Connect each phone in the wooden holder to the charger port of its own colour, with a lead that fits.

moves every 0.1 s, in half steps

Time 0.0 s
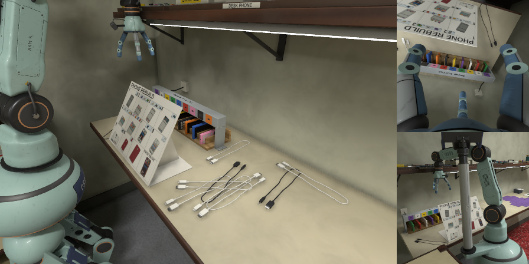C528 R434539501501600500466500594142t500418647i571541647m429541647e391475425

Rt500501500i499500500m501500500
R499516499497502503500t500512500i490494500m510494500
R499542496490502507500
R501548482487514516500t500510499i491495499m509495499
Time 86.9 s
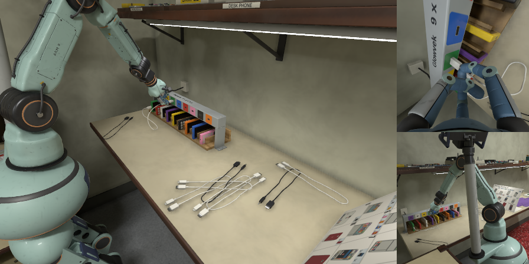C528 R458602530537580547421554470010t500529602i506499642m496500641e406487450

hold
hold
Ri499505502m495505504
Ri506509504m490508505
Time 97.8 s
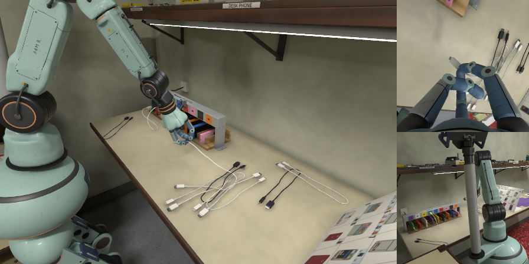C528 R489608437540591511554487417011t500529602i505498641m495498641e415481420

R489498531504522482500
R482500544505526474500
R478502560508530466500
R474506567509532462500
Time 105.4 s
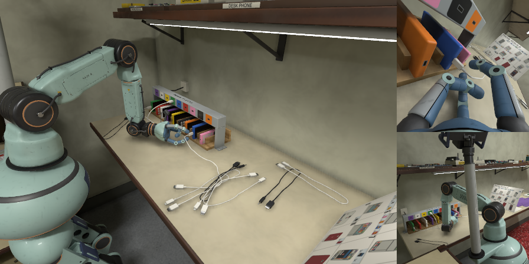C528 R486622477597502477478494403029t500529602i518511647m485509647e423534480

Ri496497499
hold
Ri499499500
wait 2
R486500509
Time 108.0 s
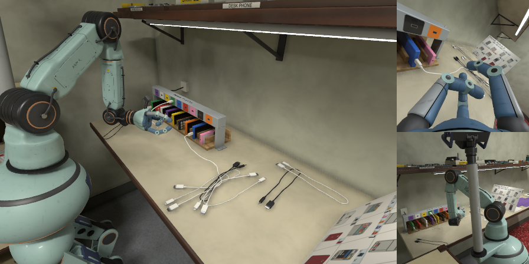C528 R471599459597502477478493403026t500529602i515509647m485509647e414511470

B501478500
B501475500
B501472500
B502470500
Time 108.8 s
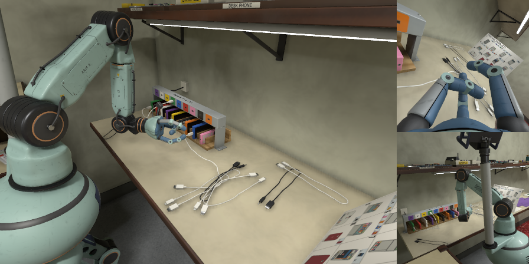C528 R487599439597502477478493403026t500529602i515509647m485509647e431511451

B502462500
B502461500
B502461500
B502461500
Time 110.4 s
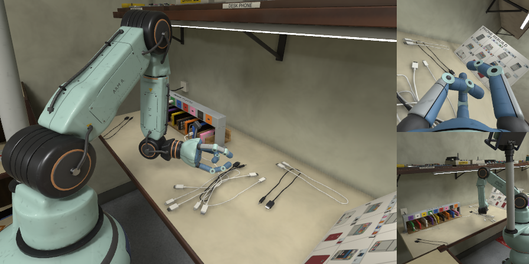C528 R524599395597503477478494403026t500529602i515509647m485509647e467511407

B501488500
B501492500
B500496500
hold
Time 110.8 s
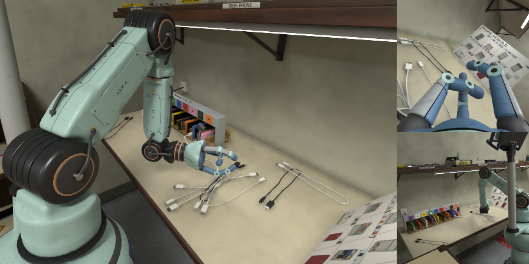C528 R526599392597503477478494403026t500529602i515509647m485509647e470511404

hold
hold
hold
hold
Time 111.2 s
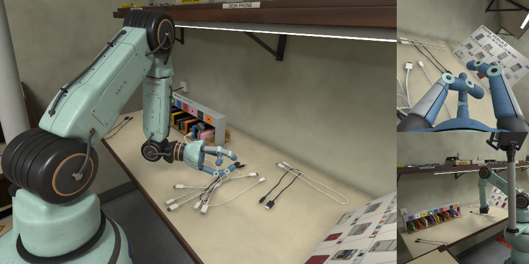C528 R526599392597502477478494403026t500529602i515509647m485509647e470511404

hold
R504498501500492525500
R510496501502484549500
R511494497502478558500
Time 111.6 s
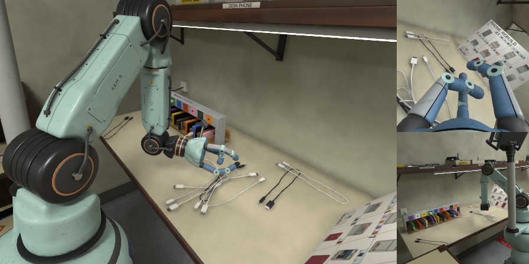C528 R527599393597515481482491402026t500529602i515509647m485509647e468500395

R517496500499474558500
R521496504498470554500
R526496505496466550500
R527496504492462545500
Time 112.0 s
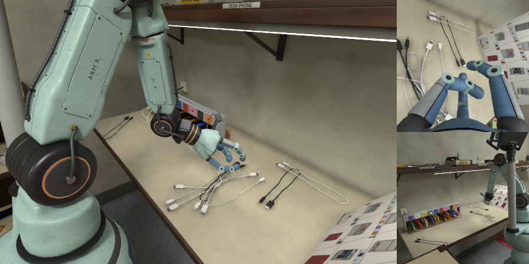C528 R531600394583556501510487401026t500529602i515509647m485509647e464482370

R527498504491460541500
R530500507488456538500
R533502507485450536500
R531502505482446533500
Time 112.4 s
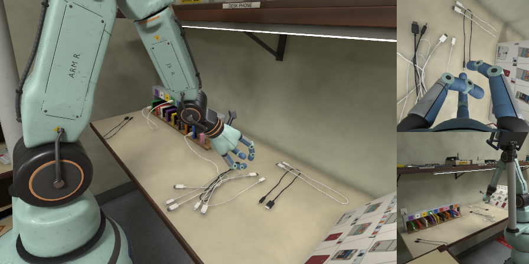C528 R537600395561577518545485412026t500529602i515509647m485509647e462478358

R530504504482446530500
R528506505483446528500
R528506505482446527500
R528506505482444524500
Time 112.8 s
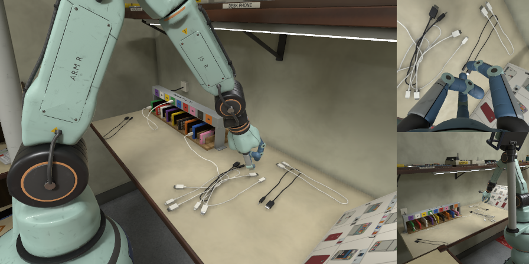C528 R543602396534590525579487439026t500529602i515509647m485509647e469480356

R527510504482444524500
R524512507482444524500
R524512507483444523500
R523512505483444523500
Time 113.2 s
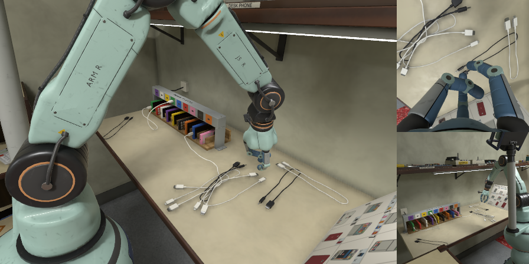C528 R548604397511597522596495473026t500529602i515509647m485509647e481487359

R523514505482444524500
R521518507481444526500
R520520505479446524500
R517520505479448524500
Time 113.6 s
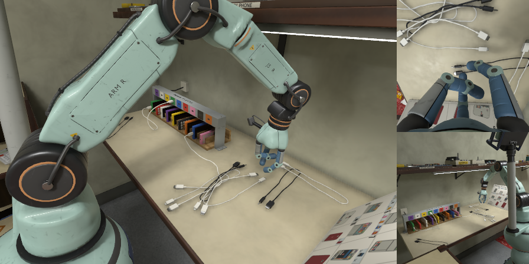C528 R552608397484599505597515519026t500529602i515509647m485509647e495500365

R517520505481448526500
R516526504479450527500
R514530503476450530500
R513532501475454529500
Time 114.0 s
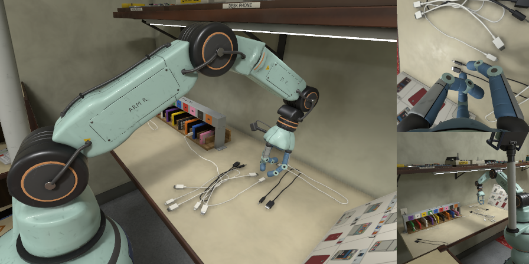C528 R555613397467592479578539549026t500529602i515509647m485509647e506519374

R509534503476460527500
R506530500482470521500
R503526497487482516500
R501524493490490510500
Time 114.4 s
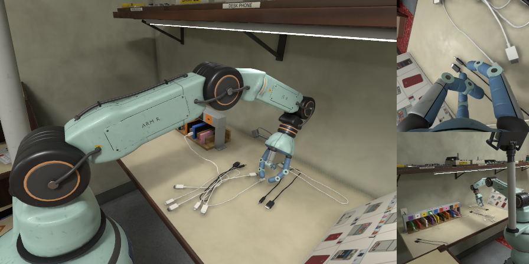C528 R557619397459581459557558558026t500529602i515509647m485509647e511540381

R500526494493496507500
R500518497
R501510499
hold
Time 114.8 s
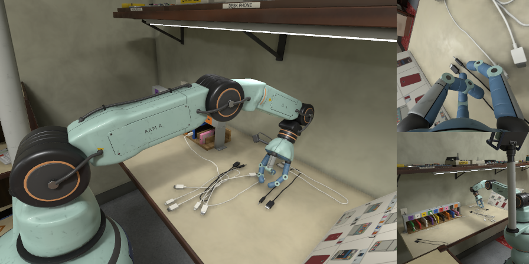C528 R557623396457579455554562557026t500529602i515509647m485509647e512546382

hold
hold
hold
R498510487500498500500
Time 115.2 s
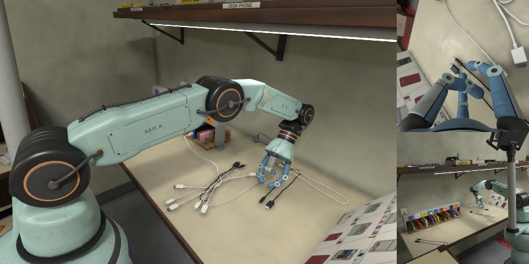C528 R557623395458579456554561557026t500529602i515509647m485509647e512546382

R497522475500496500500
R498528470500496500500
R498526473500496500500
R500524483
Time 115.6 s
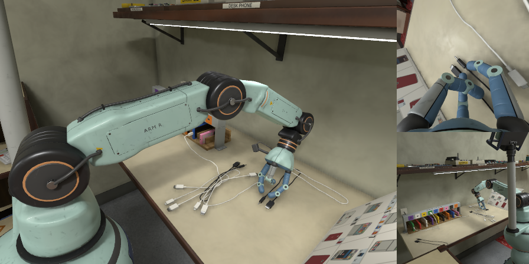C528 R556629389459579454552562559026t500529602i515509647m485509647e513544380

R500520494
R500516500
R499512501
Ri500502501m501502501
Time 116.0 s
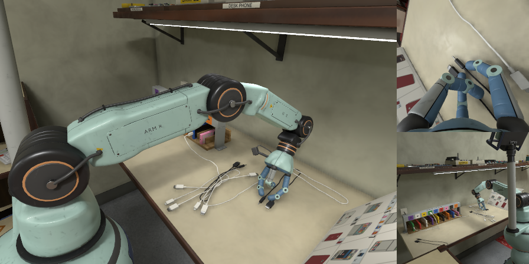C528 R556631389459579454553561559024t500529602i514506646m485506646e513545380

R499510499i501505502m501505502
R499510499i502508503m501508503
Ri502511503m500511503
Ri503513503m499515503
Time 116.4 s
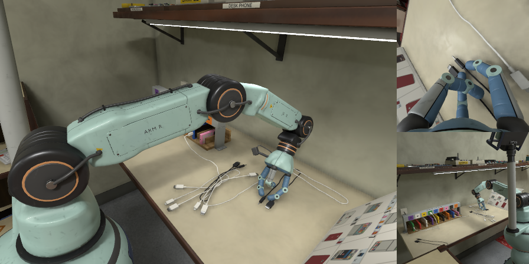C528 R556631389459579454553561559024t500529602i515506646m486506646e513545380

Ri503516503m498517503
Ri489496498m510496498
Ri479489489m520490489
Ri481490490m518491490
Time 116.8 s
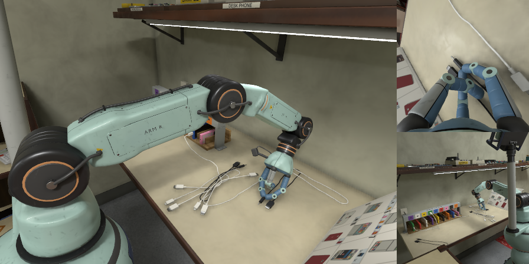C528 R556632389459579454552562559010t500529602i505501643m495501643e513546380

Ri492496495m508496495
Ri487496493m512496493
hold
hold
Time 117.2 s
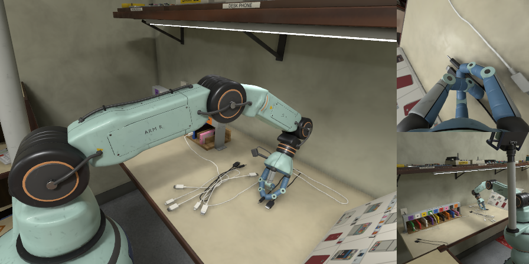C528 R556633389459579454552562559011t500529602i505498642m494498642e513546380

Rm513498493
hold
hold
hold
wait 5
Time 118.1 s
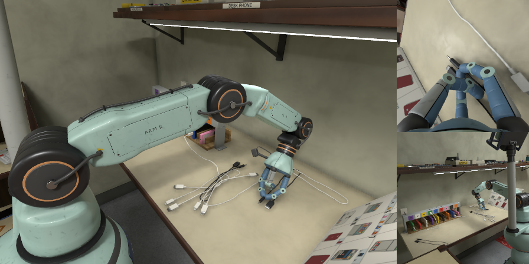C528 R556632389459579454552562559011t500529602i505498643m494498643e513546380

hold
hold
hold
hold
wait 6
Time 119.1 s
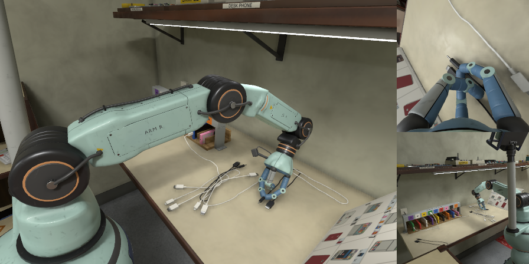C528 R556632389459579454552562559011t500529602i505498643m494498643e513546380

hold
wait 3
R497472500504508496500
R494446503508516489500
R486438506515532481500
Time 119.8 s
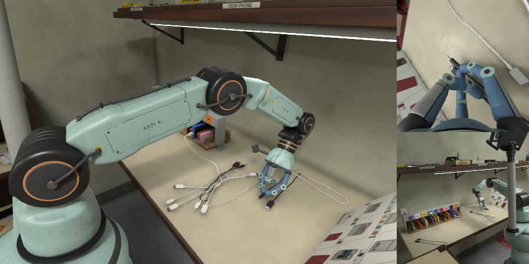C528 R556627390460582459558558557011t500529602i505498643m494498643e512538379

R478444512521548479500
R470452516521556479500
R465460522520560480500
R461468523518560484500
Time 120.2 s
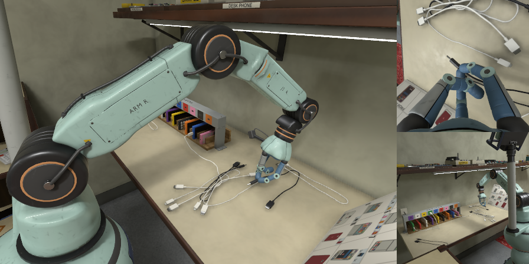C528 R549617394463592487585539536011t500529602i505498643m494498643e504515371

R456472527517560486500
R451476530515562487500
R447478535515564490500
R442482539513564493500
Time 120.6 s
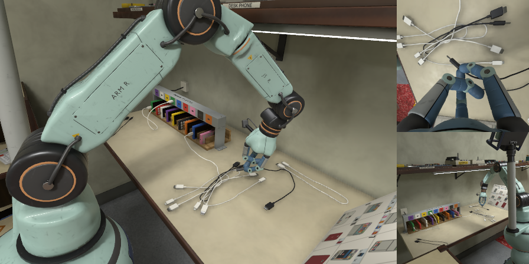C528 R539612401473595514596527497011t500529602i505498643m494498642e493499365

R441486540511564494500
R437490545511564497500
R434492545510562498500
R431494550510562498500
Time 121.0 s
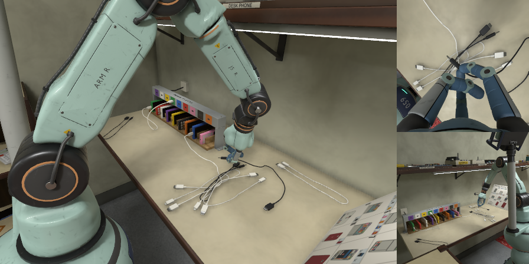C528 R526609411487594531585526454011t500529602i505498643m494498642e480488364

R428496553508562497500
R424500557507564499500
R422504560508564500500
R420506565508564500500
